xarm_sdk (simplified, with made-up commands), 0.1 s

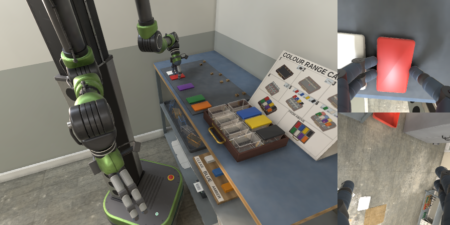R 294 -426 174, 46 -31 -83, 69 -46 56, 126, tips 0 -75 146, 12 74 147, -12 74 147. L 113 534 25, 0 1 -100, 61 -80 -1, 50, tips 0 34 145, 12 -34 146, -12 -34 146. Base. Camera 513 -628 643, -31 73 -60, 94 33 -9
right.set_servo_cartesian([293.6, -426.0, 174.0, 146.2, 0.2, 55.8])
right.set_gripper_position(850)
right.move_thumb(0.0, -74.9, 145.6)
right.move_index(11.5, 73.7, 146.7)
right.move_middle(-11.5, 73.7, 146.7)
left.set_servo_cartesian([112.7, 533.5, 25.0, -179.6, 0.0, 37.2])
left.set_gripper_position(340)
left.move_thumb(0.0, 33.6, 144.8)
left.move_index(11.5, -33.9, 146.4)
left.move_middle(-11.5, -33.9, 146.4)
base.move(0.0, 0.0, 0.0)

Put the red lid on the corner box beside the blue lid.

right.set_servo_cartesian([293.7, -426.1, 174.0, 146.2, 0.2, 55.8])
right.move_index(11.5, 73.6, 146.8)
right.move_middle(-11.5, 73.6, 146.8)
left.set_servo_cartesian([112.9, 533.4, 40.6, -175.0, -0.1, 37.2])
left.set_gripper_position(182)
left.move_thumb(0.0, 22.8, 142.7)
left.move_index(11.5, -23.7, 144.6)
left.move_middle(-11.5, -23.1, 144.4)
